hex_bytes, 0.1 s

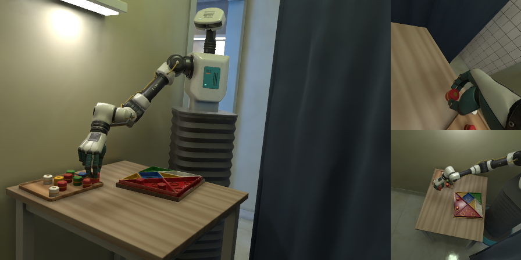R -316 310 965, 0 100 0, -3 0 -100, 25, tips 15 27 124, 23 66 125, 6 68 125, -10 41 57, -21 40 52. Base. Camera 1206, 1 14 99, 100 -9 0

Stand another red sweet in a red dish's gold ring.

9237DA7FB80C7EE71CE4E800800800800800800800800800800800800800800800800800800
